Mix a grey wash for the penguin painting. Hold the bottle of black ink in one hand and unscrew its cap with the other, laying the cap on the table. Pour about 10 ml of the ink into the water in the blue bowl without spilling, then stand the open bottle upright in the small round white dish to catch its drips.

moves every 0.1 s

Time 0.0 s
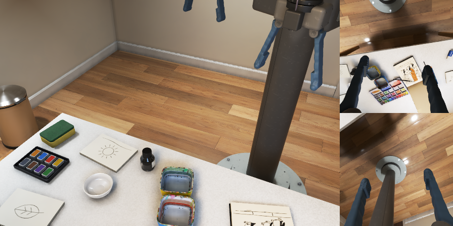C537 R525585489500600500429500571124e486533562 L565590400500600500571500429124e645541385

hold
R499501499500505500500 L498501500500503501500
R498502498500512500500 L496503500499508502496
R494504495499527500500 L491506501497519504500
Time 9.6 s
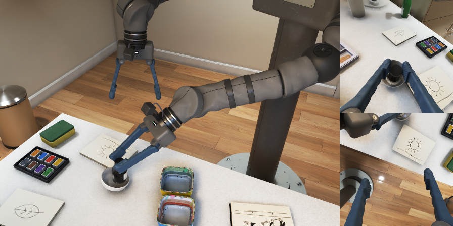C537 R472630438494599486401492492124e496571529 L462648387422552464458500591024e592589416

L496499499501500498500
L494498498
L494495497501500498500
L495490497501500498500
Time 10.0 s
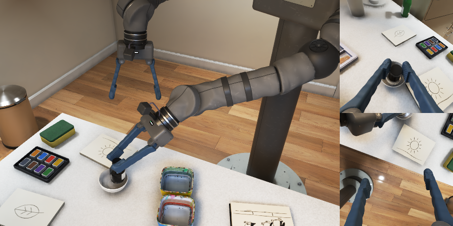C537 R471630438494599486401492492124e496571529 L460647386423554464458500591024e589588418

L496484498501500497500
L506482505502501496500
L519482513502502496500
L535489521502503496500
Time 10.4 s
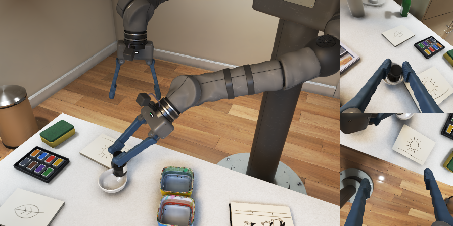C537 R471630438494599486401492492124e496571529 L463642388425557466459500591024e591584414

L545496527501503497500
L551502531501504498500
L553506532501505498500
L552509530501506498500
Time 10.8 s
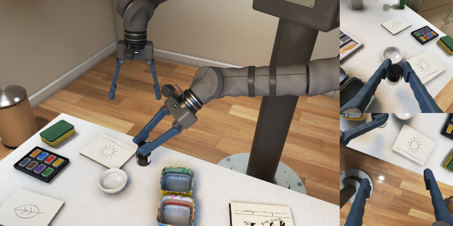C537 R471630438494599486401493492124e496571529 L479642398425559470463500593024e606586403

L550513529502506498500
L547516526501507499500
L543519524501507499500
L532520518
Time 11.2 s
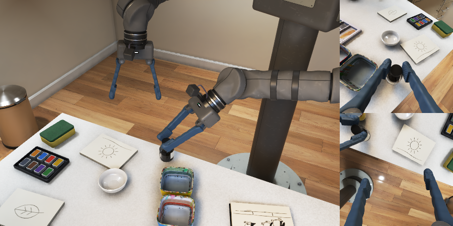C537 R472630438494599486401492492124e496571529 L494647406424561476470500595024e620589397

L520520511501503499500
L509516506
L504512502500501500532
hold
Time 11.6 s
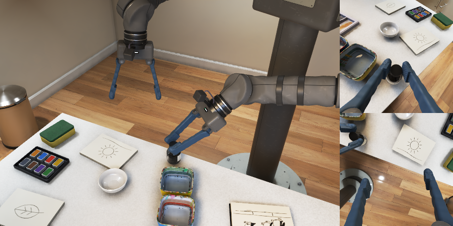C537 R472630438494599486401492492124e496571529 L498653408424561478471500596025e624591397

L500503500
hold
hold
hold
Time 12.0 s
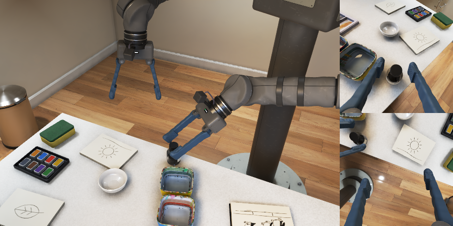C537 R471630438494599486401492492124e496571529 L498653408424561478472500596056e624592397

hold
L500503500500500502500
L499506500499500505500
L499512499497500510500
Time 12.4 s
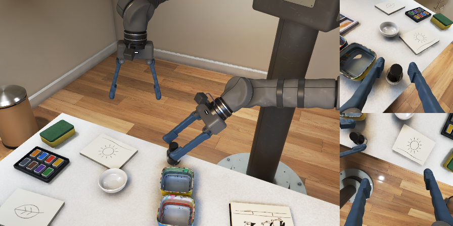C537 R471630438494599486401492492124e496571529 L497654407422559477472499596056e625593398

L498515499495500514500
L498519500494500517500
L498519500494500518500
L499517500495500516500
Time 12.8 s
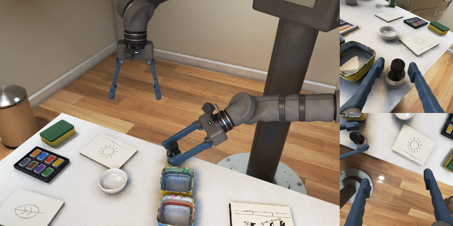C537 R471630438494599486401492492124e496571529 L496660407413543475472500596056e630605404

L500513500496500512500
L501508500
hold
hold
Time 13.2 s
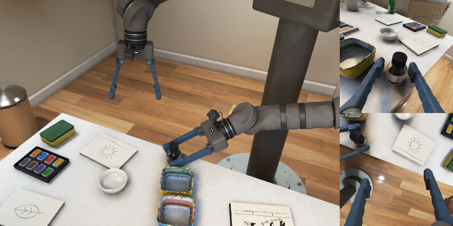C537 R472630438494599486401492492124e496571529 L497662407410535474472500596056e633613410

L500500500499500501460
L500500500500500501460
L500500500500500500460
L500500500500500500460
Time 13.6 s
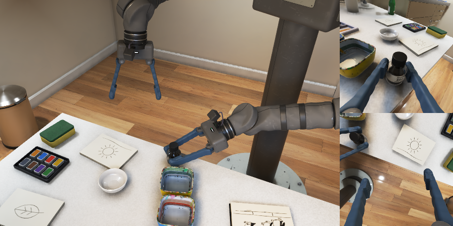C537 R471630438494599486401492492124e496571529 L497662407410534474472500596036e633614410

L500500500500500500490
L500500500500500500490
L500500500500500500490
hold
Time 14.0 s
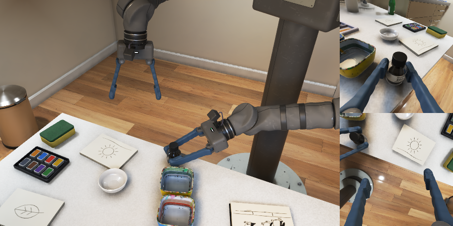C537 R471630438494599486401492492124e496571529 L497662407410534474472500596036e633614410

hold
hold
hold
R504500497500499500493 L500499501499500500500
R510501493500499500474 L500497501498500501500
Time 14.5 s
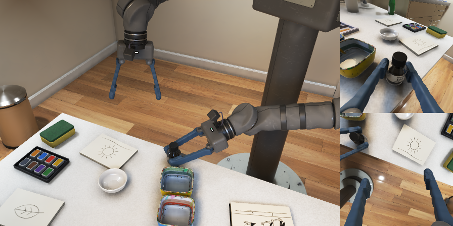C537 R472630438494599486401492492124e496571528 L497662407410534473472500596036e633614410

R521502485501498500500 L500495501496500502500
R530503478501497500460 L501494501494500503500
R539504471501495500460 L501495502493500503500
R544505468501495501460e519495470 L501497502492500504500
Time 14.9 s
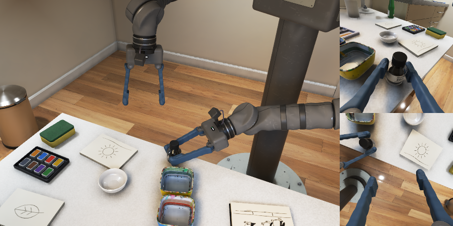C537 R480631432494599487401493489084e499571523 L497661408409530472472505596036e634615411

R547507465501495501476e523495467 L500498502493500503500
R546509464501496501487 L500500501495500502500
R543512465 L500499500
R538514467 L501500500499500501500
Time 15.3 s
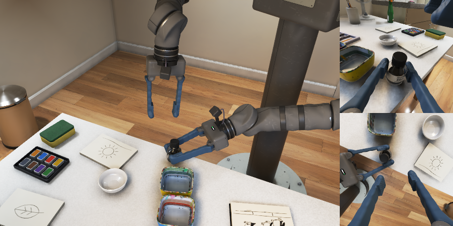C537 R495634420494599488402492484055e508570511 L497660408408526470472510595036e635617413

R529513474
R520509482
R511505490
hold
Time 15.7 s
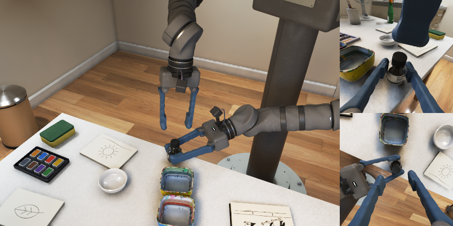C537 R502637413494599488402492483055e515571504 L497660408408525470472510595036e635618414

hold
hold
hold
R499505499500500500497
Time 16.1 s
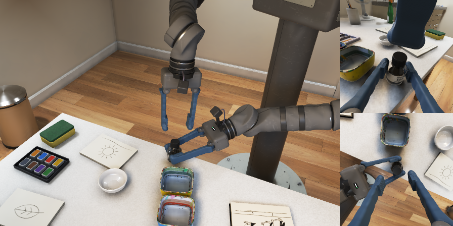C537 R503637412494599487402492483055e515571504 L497661408408525470472510595036e635618414

R499512498500500500491
R498522497
R498529497500500500490
R498530497
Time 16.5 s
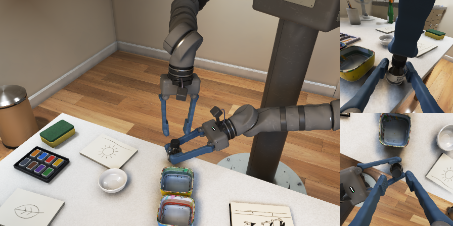C537 R502643412494599488402492483043e518573502 L497660408408525470472510595036e635618414

R498527497
R498520497
R499515498
hold
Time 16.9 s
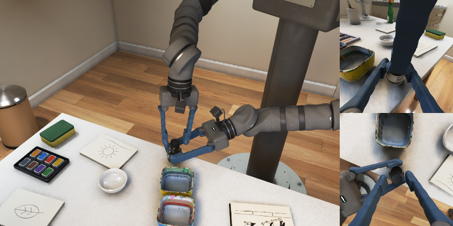C537 R502651411494599488402492483043e521576500 L497660408408525470472510595036e635618414

R500504500
hold
R500501500500500500460
R500500500500500500460
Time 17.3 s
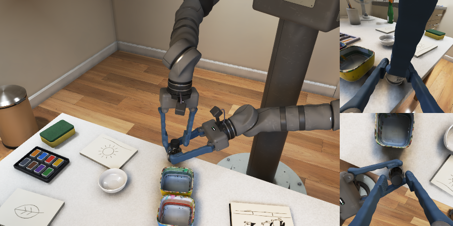C537 R502652411494599488402492483043e522577500 L497660408408525470472510595036e635618414

R500500500500500500460
hold
R500500500500500500465
hold
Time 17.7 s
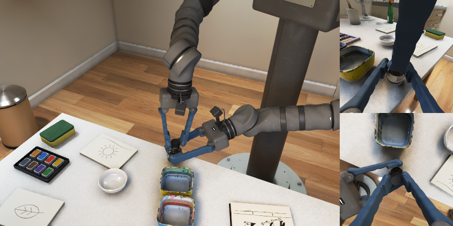C537 R502652411494599488402492483025e522577500 L497660408408525470472510595036e635618414

hold
hold
R500500500501486502500
R500500500501471504500
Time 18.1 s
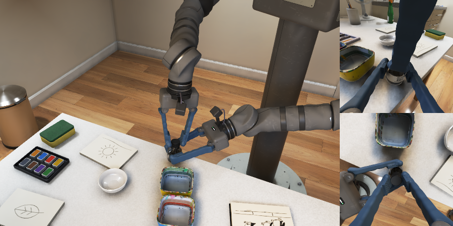C537 R502652411494599488402492480025e522577500 L497660408408525470472510595036e635618414

R499499500502455506500
R498499500503443507500 L500500500
R499499500503436508500
R499499500504434509500 L500500500500501500500
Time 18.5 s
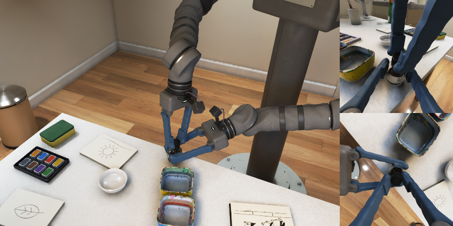C537 R502652411494599488429487431025e521575500 L497660408408525469471511595035e635618414

R499499500503433509500
R499499500503433508500
R500500500504433508500
R500499500504433508500
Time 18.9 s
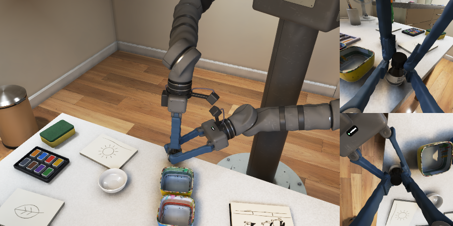C537 R502652411494599488498488401025e521573500 L497661408408525469471511595035e635618414

R500499500504433508500
R500499500503433508500
R500499500503433508500
R500499500503433508500
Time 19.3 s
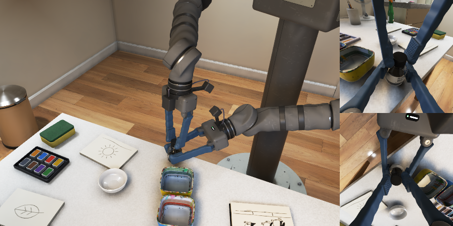C537 R502651411494599488568495427025e520571499 L497661408408525469471511595035e635618414

R500500500504433508500
R500500500504433508500
R500499500504433508500
R500499501504433508500
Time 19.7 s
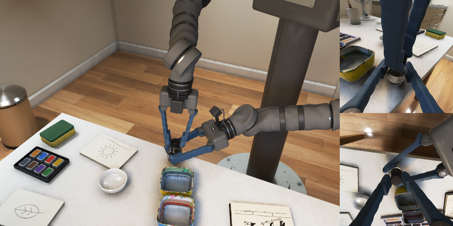C537 R502651410494599487600505493025e520570499 L497661408408526469471510595035e635618414

R500499501504433508500e498499501
R500500501504433508500
R500500501504433509500
R500500501504433509500
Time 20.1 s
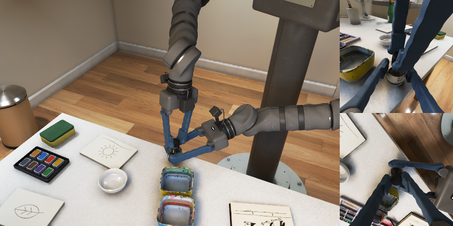C537 R502651410494599487576513564025e519569500 L497661408408526470471510595035e635618414

R499500501504433509500
R499500501505433509500
R499499500505433509500
R499499500505433509500
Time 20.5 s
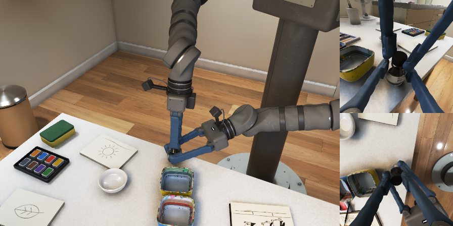C537 R502651411494599486509514599025e519568500 L497661408408525470471510595035e635618414

R499499501505433509500
R499499501504437509500
R500497501503454507500
R500494501
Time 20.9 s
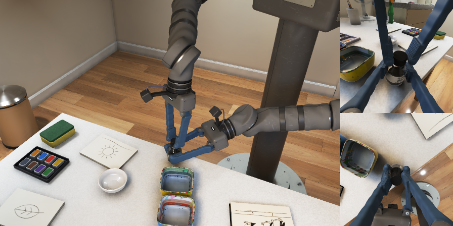C537 R502651411494599487443507581025e519566499 L497661408408525469471510595035e635618414

hold
hold
hold
hold
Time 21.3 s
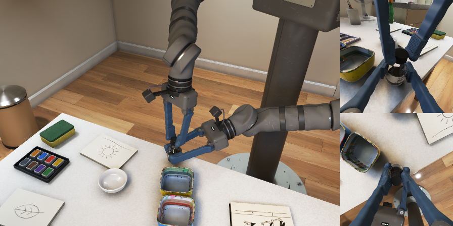C537 R502650411494599487436506576025e519565499 L497661408408525470471511595035e635618414

R500494501
R500488502 L501500500501500500500
R497478504 L500501499503500499500
R491473506498500501500 L500501499506500498500
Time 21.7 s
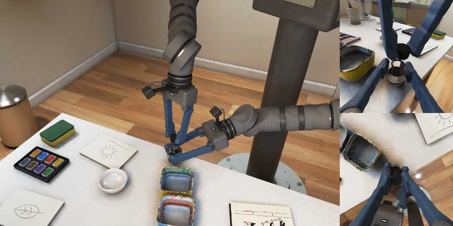C537 R501646411494599487436506576025e517563501 L497661408408526470471510595035e635618414

R473482507495500504500 L499502498509500496500
R455500509492500506500 L499503498510500495500
R447519507491500506500 L499504498508500496500
R451533503491500506500 L499504500
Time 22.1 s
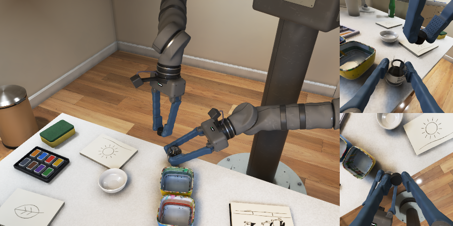C537 R490644414489597480435508576025e509561507 L497662407410533472471502596035e634614411

R465543497 L500503500
R479548493 L500502500501500500519
R489545493
R496537495
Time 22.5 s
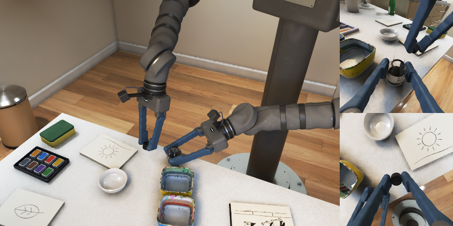C537 R481658413486596476435509575025e514572505 L497662407410534473471500596035e633614410

R498526497499500501500
R500516498
R500508499
R500503499500500500512 L500499500500500499500
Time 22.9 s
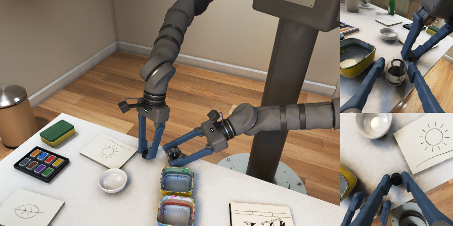C537 R480665412485596475435510575025e518577503 L497663407410534473471500596054e633614411

R500501500 L500497500501500498500
L501495500501500495500
L502493501503500491500
L503490501504500488500
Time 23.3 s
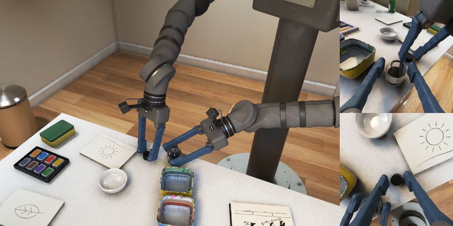C537 R480665412485596475435510575037e519577503 L497661407411538474471500596054e632611408

L504491500504500488500
L504493501503501490500
hold
hold
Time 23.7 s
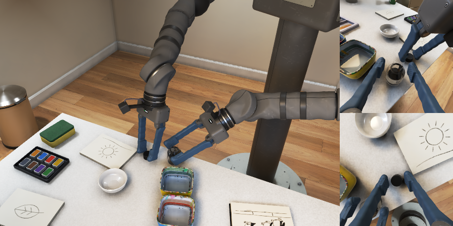C537 R480665412485596475435509575037e519577503 L498659408416549475472500596054e630603402

L501499500501500498500
L500499500500500499460
L500500500500500500460
L500501500500500500460
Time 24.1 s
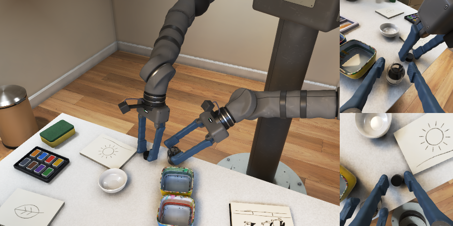C537 R480665412485596475435510575037e519577503 L498658408417550476472500596054e629602402

hold
L500500500500500500460
hold
hold
